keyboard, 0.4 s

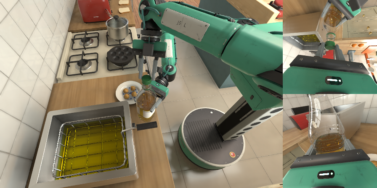R 1 553 331, -60 14 -79, -79 0 61, 79. L 12 383 349, -10 84 -54, 98 -1 -20, 35. Camera 689, -2 82 57, 100 2 0

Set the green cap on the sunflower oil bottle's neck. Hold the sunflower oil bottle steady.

R> f1 w1 x10 L> f6 w4 x35
